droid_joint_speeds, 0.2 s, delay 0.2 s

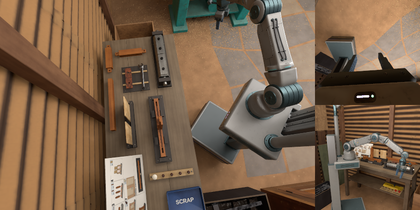R joints 40 65 0 58 -11 68 -42, 519 -444 132, -24 -2 -97, 11 -99 0, 65. Torso joints 608. Base. Camera 371 532 1072, 17 -24 -96, -82 -57 0

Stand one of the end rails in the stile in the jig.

[0.00, 0.00, 0.00, 0.01, 0.00, -0.01, 0.00, 0.41, 0.000, 0.259, 0.014, 0.57]
